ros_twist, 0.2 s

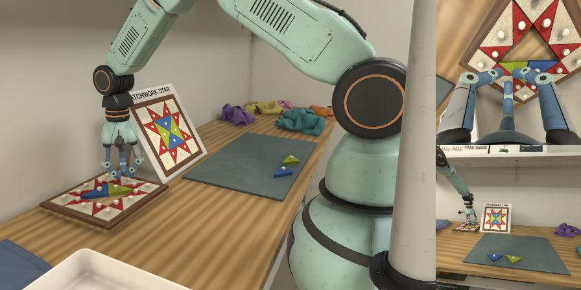R 564 -16 76, 0 0 -100, 97 23 0, 18, tips 0 -18 146, 14 8 145, -15 9 145. Base. Camera -2 550 419, 42 -85 -33, -90 -45 1

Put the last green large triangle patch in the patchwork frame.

twist: {linear: {x: -0.217, y: -0.107, z: 0.026}, angular: {x: 0.00, y: 0.00, z: 0.00}}
gripper: {position: 0.014}
thumb: {thumb_x: 0.000, thumb_y: 0.006, thumb_z: -0.004}
index: {index_x: -0.008, index_y: -0.001, index_z: -0.001}
middle: {middle_x: 0.005, middle_y: -0.004, middle_z: -0.001}
cmd_vel: {linear: {x: 0.000, y: 0.000}, angular: {z: 0.00}}
